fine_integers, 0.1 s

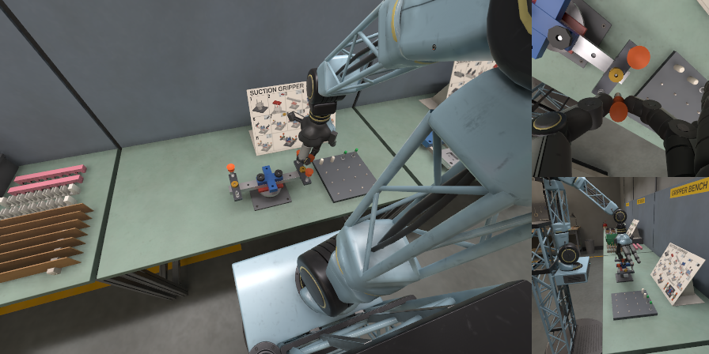R 433 -113 206, 3 -5 -100, 54 -84 6, 11, tips 0 -21 174, 30 107 171, 0 13 176, -30 107 171. Base. Head -17 54. Camera 10 182 755, 56 -17 -81, -29 -96 0
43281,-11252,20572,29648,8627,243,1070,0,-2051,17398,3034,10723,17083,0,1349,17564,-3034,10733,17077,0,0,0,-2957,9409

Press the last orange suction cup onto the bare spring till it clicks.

42683,-5387,20705,29859,8218,260,0,0,-98,16538,3034,10731,17071,0,-1471,16032,-3034,10733,17070,-13,6,1,-2951,9413
